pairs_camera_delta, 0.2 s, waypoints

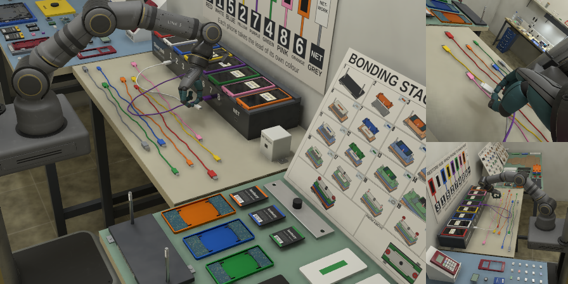R -57 -104 1546, 16 90 42, -77 37 -52, 0, tips 15 32 91, 16 45 92, 6 37 59. Base. Camera 802, 2 -84 -54

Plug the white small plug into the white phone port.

position x=-21 y=-61 z=+19 rotation rx=+0.0 ry=-10.4 rz=-6.1 thumb thumb_x=+0 thumb_y=+4 thumb_z=-2 index index_x=+1 index_y=-4 index_z=-2 middle middle_x=+0 middle_y=+0 middle_z=+0 | base forward=+0 left=+0 turn_left=+0.0
